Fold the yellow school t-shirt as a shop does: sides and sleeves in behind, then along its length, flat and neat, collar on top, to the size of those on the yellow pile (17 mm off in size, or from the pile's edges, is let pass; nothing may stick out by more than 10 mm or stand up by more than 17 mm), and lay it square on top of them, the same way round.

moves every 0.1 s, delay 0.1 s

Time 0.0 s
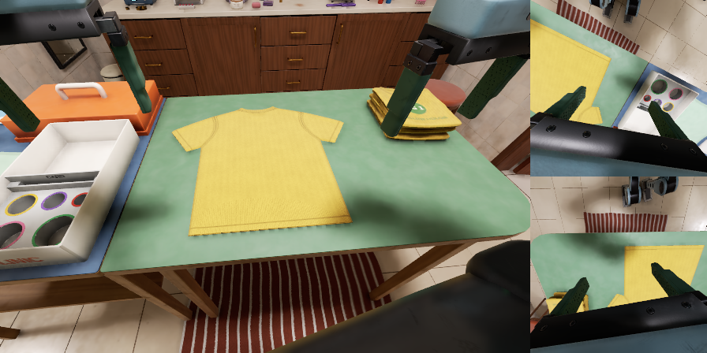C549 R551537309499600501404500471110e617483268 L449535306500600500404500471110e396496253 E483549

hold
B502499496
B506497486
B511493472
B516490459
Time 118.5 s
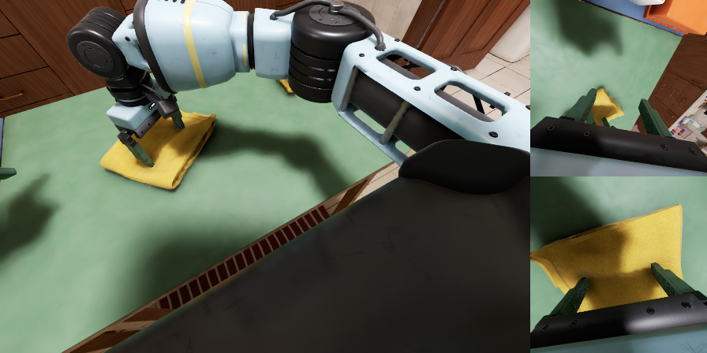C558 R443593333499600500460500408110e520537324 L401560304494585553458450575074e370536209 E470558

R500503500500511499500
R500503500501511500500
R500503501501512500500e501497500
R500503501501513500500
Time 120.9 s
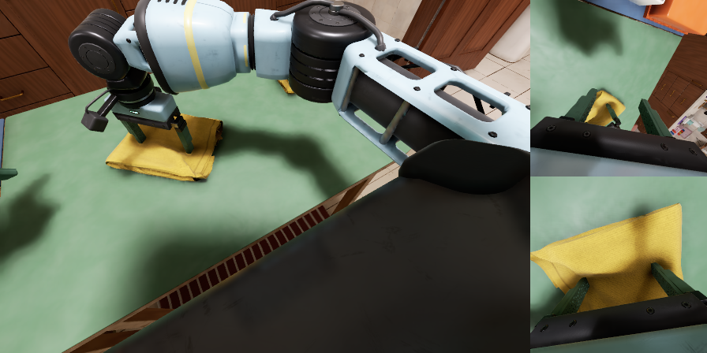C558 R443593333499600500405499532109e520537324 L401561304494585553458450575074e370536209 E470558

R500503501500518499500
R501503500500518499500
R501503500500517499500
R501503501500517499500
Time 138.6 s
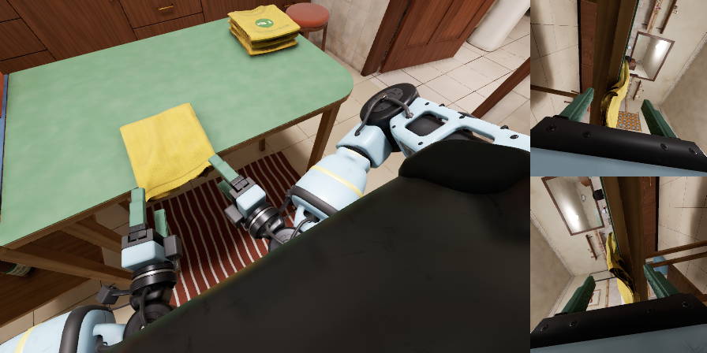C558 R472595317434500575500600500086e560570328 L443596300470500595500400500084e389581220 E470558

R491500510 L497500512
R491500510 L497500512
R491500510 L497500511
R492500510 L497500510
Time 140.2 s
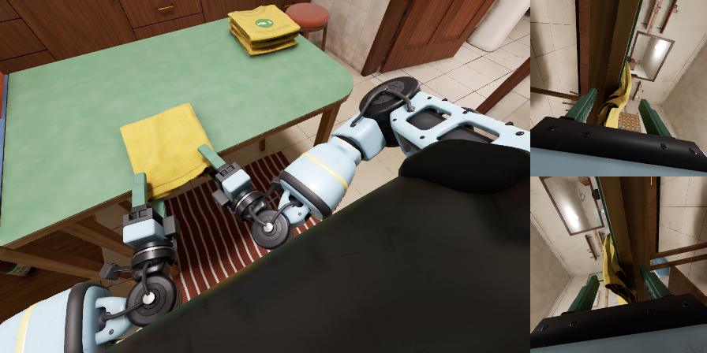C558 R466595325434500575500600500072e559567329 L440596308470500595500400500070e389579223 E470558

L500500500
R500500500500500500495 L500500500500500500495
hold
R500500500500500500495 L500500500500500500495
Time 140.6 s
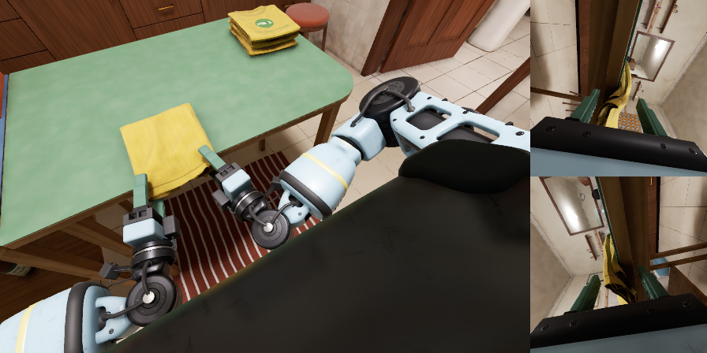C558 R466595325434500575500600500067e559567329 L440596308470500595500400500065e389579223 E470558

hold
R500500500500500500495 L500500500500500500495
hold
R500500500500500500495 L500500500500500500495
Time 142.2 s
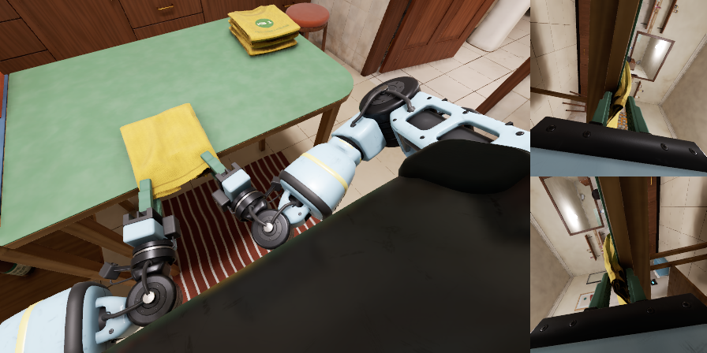C558 R466595325434500575500600500027e559567329 L440596308470500595500400500026e389579223 E470558

hold
R500500500500500500495 L500500500500500500495
hold
R500500500500500500495 L500500500500500500495
hold
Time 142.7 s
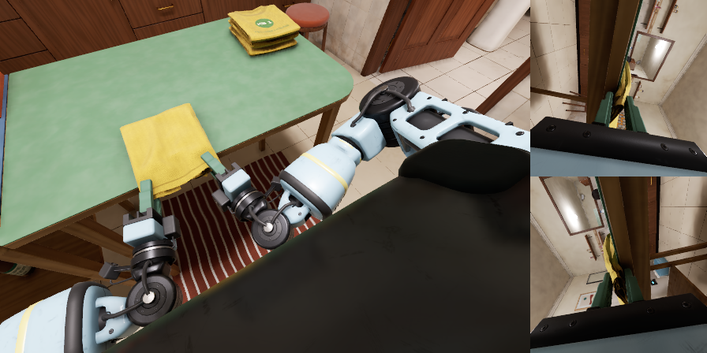C558 R466595325434500575500600500017e559567329 L440596308470500595500400500016e389579223 E470558

R500500500500500500497 L500500500500500500497
hold
R500500500500500500496 L500500500500500500496
hold
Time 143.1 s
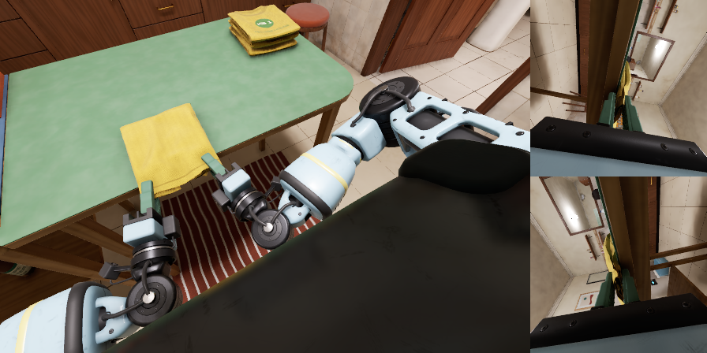C558 R466595325434500575500600500010e559567329 L440596308470500595500400500009e389579223 E470558

R500500500500500500497 L500500500500500500497
hold
R500500500500500500497
hold
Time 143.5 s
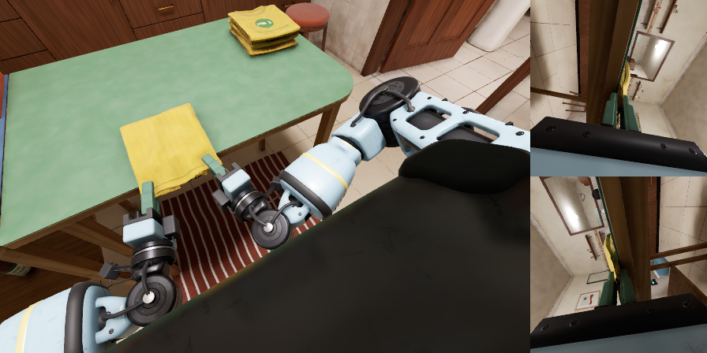C558 R466595325434500575500600500006e559567329 L440596308470500595500400500007e389579223 E470558

L500500500500500500497
L500500500500500500504
hold
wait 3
R500498500498500499500 L500498500498500499500
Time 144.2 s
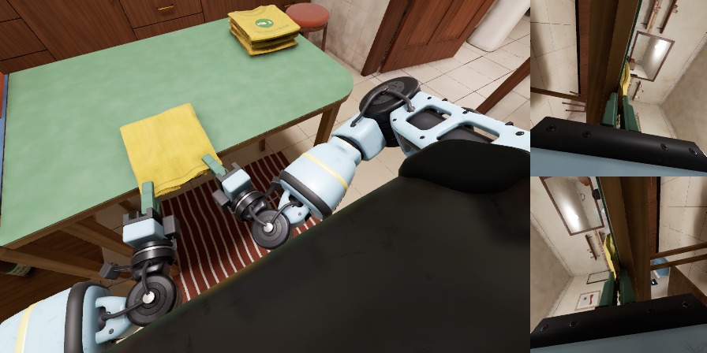C558 R466595325434500575500600500006e559567329 L440596308470500595500400500007e389579223 E470558

R500496500497500498500 L500496500496500498500
R500495500496500498500 L500495501495500498500
R500495500495500497500 L500495501495500497500
R500495500495500497500 L499495501495500497500
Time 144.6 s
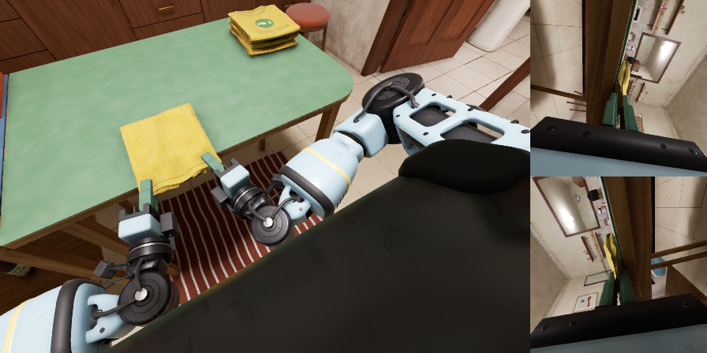C558 R466593325434507575503600494006e560565330 L440594308470507595496400507007e388577224 E470558

R500494500495500497500 L499494501495500497500
R500494501495500497500 L500494501495500497500
R500493501494500497500 L500493501494500497500
R500494501494500496500 L499493501493500496500
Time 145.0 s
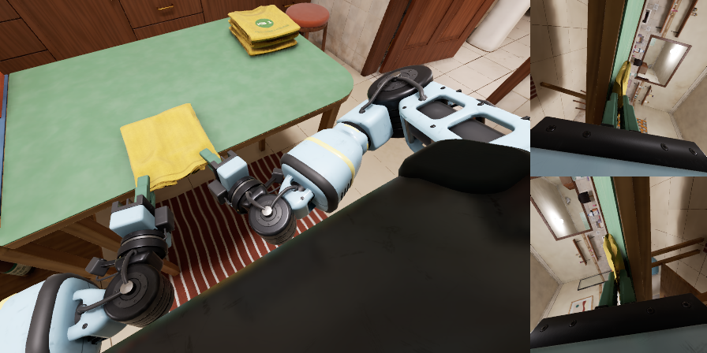C558 R466590325435516574508599486006e561562331 L440591309471517594492401515007e387575224 E470558

R500494500493500496500e500488504 L499493501493500496500
R500493501493500496500 L499494501493500496500e496490505
R499493501493500496500 L499494501493500496500e497489506
R499493501493500496500 L499492501493500496500
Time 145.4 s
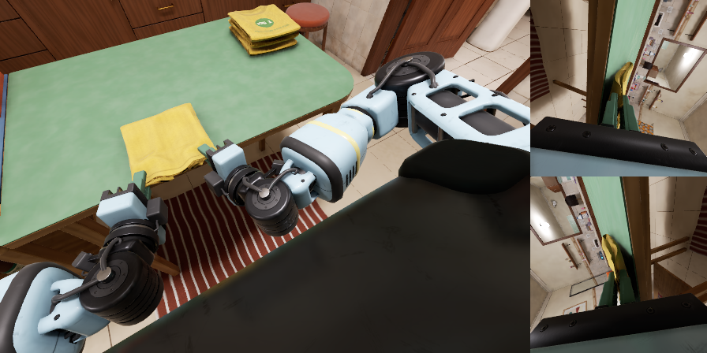C558 R466587325436528572514596475006e561557333 L440588309472528592486404525007e385570226 E470558

R500493501492500496500 L500492501492500495500
R500493501492500495500 L500493501492500495500
R499493501492500495500 L500493501492500495500
R499492501491500495500 L499492501491500495500
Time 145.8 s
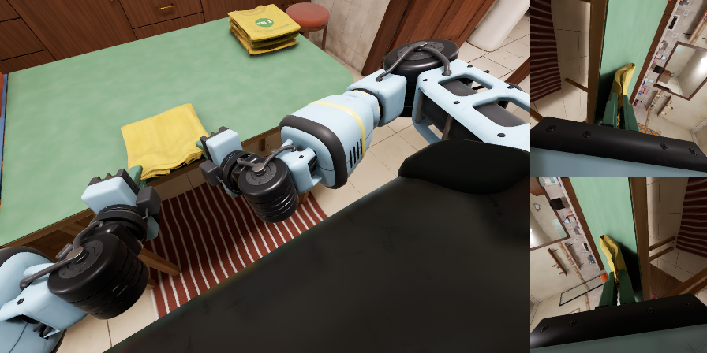C558 R466583326438540567520591464006e562552334 L440584309474541588479409536007e384566228 E470558

R499492501491500495500 L500491501491500495500
R499491502492500495500 L500491501491500495500
R500491502491500495500 L499491501491500495500
R500490501491500495500e501482502 L499489501491500495500
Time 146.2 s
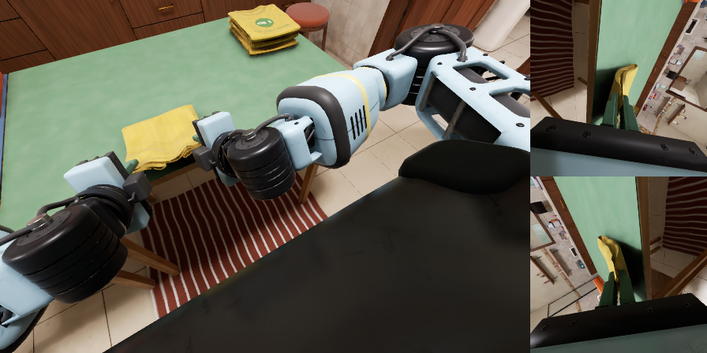C558 R466580326441553561527584452006e563546335 L439580310478554581473417549006e383561230 E470558

R499489501491500495500 L499488501491500494500
R499488501491500494500 L499488502490500494500
R500488502491500494500 L500488502490500495500
R500487501490500495500 L501486501491500495500
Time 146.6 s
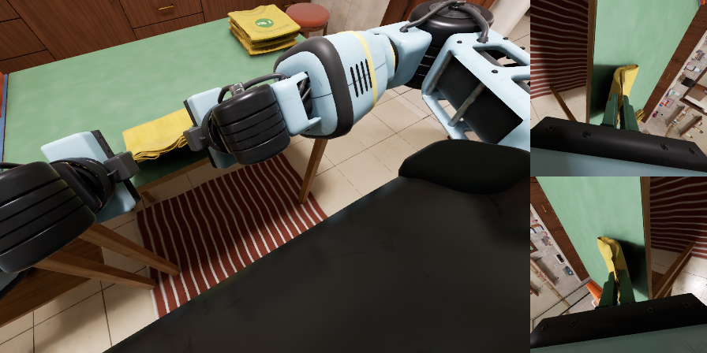C558 R465575327446566553533574442006e563539335 L439575311483567572466427560006e383556233 E470558

R500487502490500495500 L500485501491500494500e502484508
R500486501491500494500 L500485501490499494500e501483508
R500485501491500494500 L500485501490500495500
R501484502490500495500 L501484501491500495500
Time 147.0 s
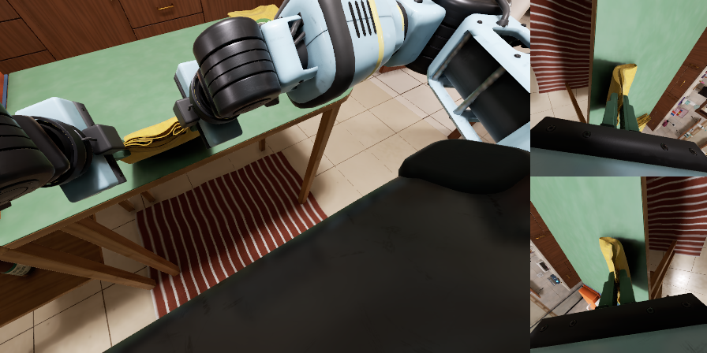C558 R465568327452577542539562432006e562533335 L439569311489578561461440570006e384549237 E470558

R501484502490500495500 L501483501491500494500
R502483501491500494500 L502482501490500494500
R502482501491500494500 L504480501491499494500
R503480501491499495500 L506478499491498495500
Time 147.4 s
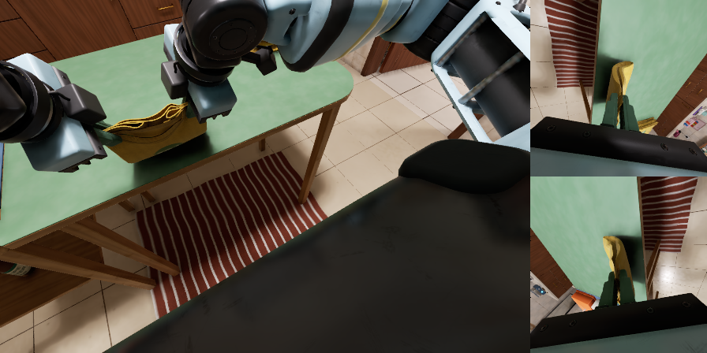C558 R466561328459586530544548424006e561528335 L440561311496587549456454577006e386544241 E470558

R506478500492499495500 L508476498491499495500e507476511
R508477499492499495500 L510476497491499495500e505471508
R509478498491499495500 L512478497492499495500e506471507
R510480498491499495500 L513482497493498495500e506473505
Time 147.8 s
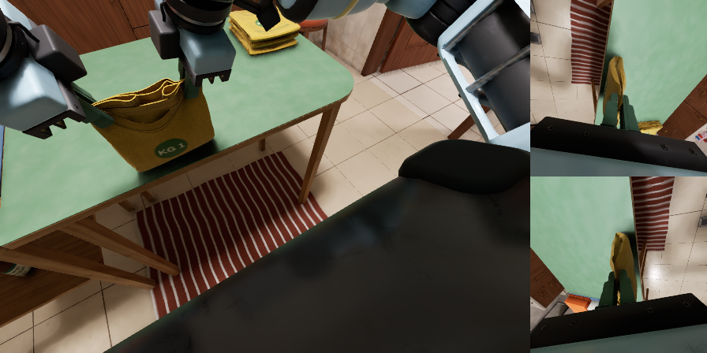C558 R469551327465592518548534419006e561523334 L445550310502593537451468581006e390532245 E470558

R511483498492499495500e502488498 L513485497493498496500e507473504
R512486498494498496500 L514488496495498497500e506477504
R514489499496497497500e502496499 L516490496497497497500e508484505
R516491498497497497500e510499500 L517492496497497497500
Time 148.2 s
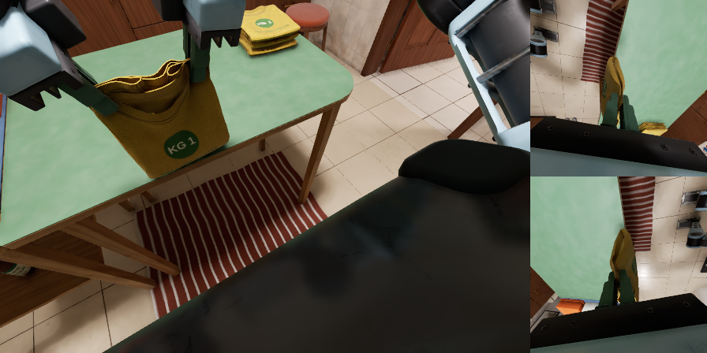C558 R475545327470595508553523418006e562520334 L451545309505595530447477581006e393522247 E470558

R517491498497498498500e513496499 L518491496497498498500
R519492497497497498500 L520492495497498498500
R520493497497497498500 L521494495497497498500e511489507
R520493497497498498500 L522493495498498498500e510480503
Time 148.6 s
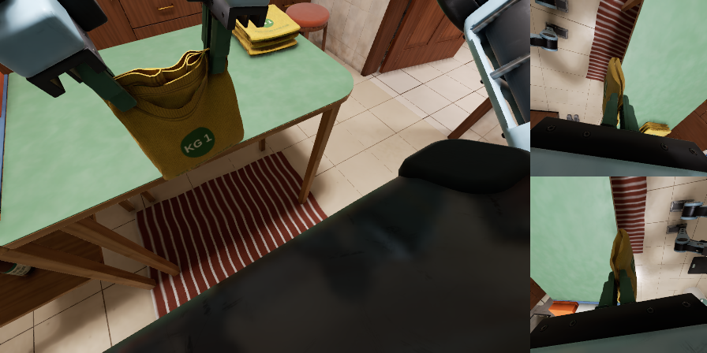C558 R483541325472596503556519420006e568519333 L460541307507596526443482580006e398518251 E470558

R521494496497498498500 L522495495498498498500
R521495496498498498500 L521496495498498498500
R520496497498498498500 L520497495497498498500
R519497497498498498500 L520497495
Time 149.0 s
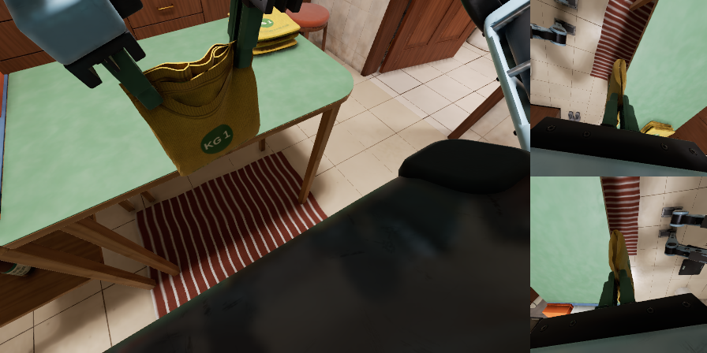C558 R492539324475597499559514421006e575519333 L469539304509597523440487579006e403514253 E470558

R519498497498498498500 L519498496498498499500
R519499497498498499500 L518499496498498499500
R516499498498498499500 L517500496499499499500
R510500499 L510500497499499499500
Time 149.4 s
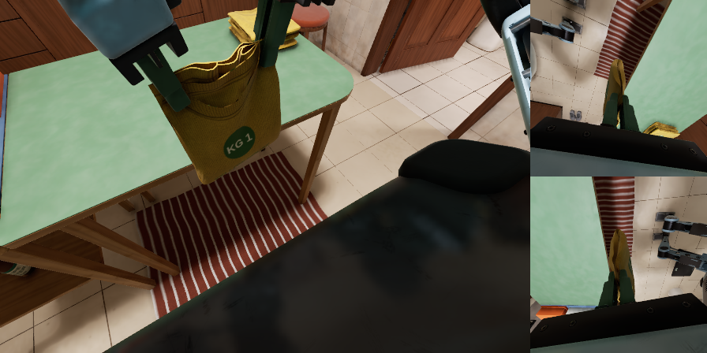C558 R500538323477597496562512422006e581521331 L477539302509597521438489578006e408512257 E470558

R503500499 L503500499
hold
hold
hold
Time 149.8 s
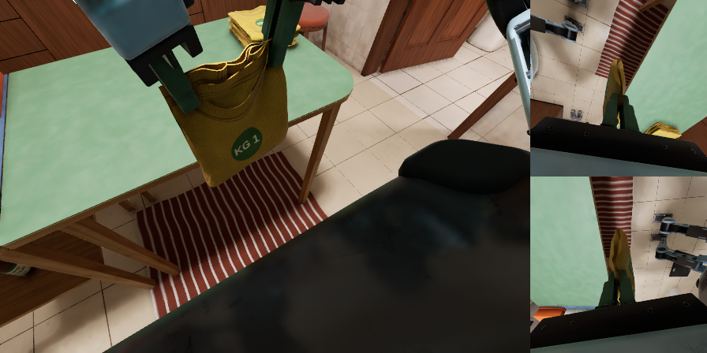C558 R501538322477597496562511422006e582521331 L478539302510597521438490578006e408512257 E470558

hold
hold
B502499500
B507497498
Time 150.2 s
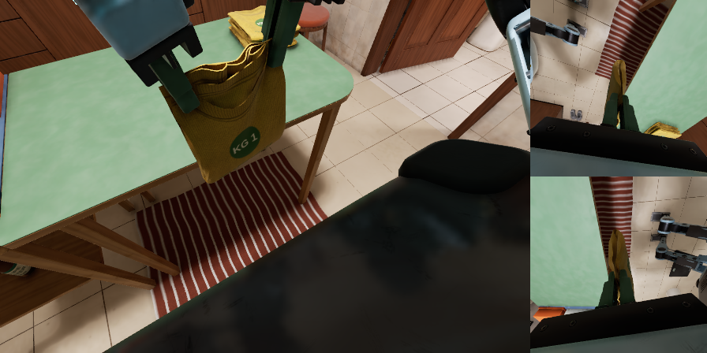C558 R501538322477597496562511422006e582521332 L478539302510597521438490578006e408512257 E470558

L500500501 B514494496
B523490493
B531486491
B538482489
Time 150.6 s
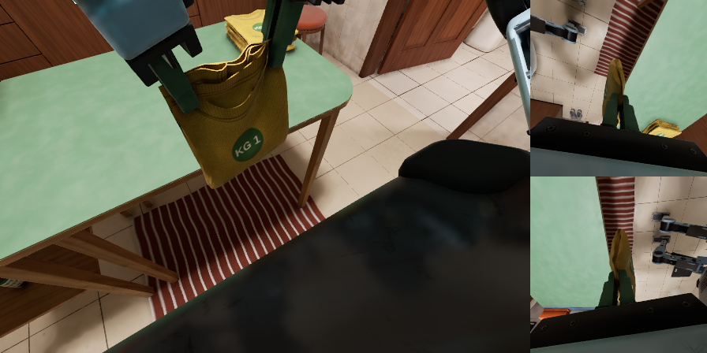C558 R501538322477597496562511422006e582521332 L478539302510597521438490578006e408512257 E470558

B544479487
B550476485
B554474483
B558473482
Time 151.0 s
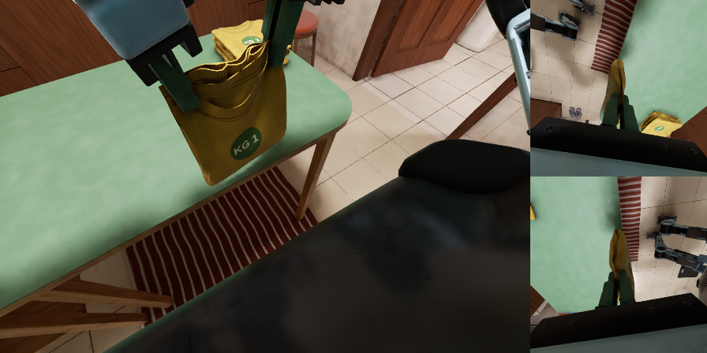C558 R501538322477597496562511422006e582521332 L478539302510597521438490578006e408512257 E470558

B560472482
B561471482
B561471482
B560472482
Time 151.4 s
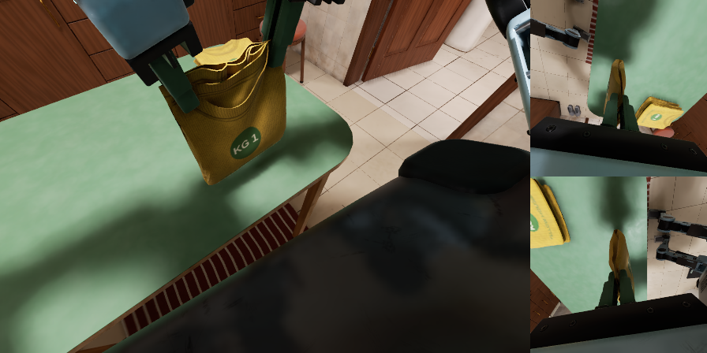C558 R501538322477597496562511422006e582521331 L478539302510597521438490578006e408512257 E470558

B558473482
B555474483
B550476485
B544479487
